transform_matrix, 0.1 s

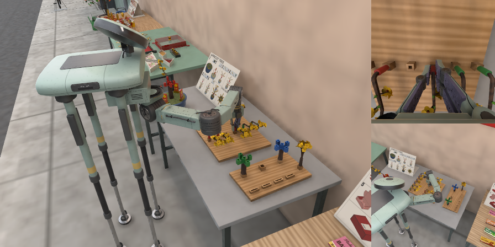R 677 85 61, -1 4 -100, 96 29 1, 11. Base. Camera 372 -1325 1070, 1 83 -56, 99 -7 -8
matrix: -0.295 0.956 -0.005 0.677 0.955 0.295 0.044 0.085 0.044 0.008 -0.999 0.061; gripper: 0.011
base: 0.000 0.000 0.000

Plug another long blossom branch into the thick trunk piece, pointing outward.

matrix: -0.294 0.956 -0.007 0.677 0.955 0.294 0.043 0.085 0.043 0.007 -0.999 0.066; gripper: 0.000
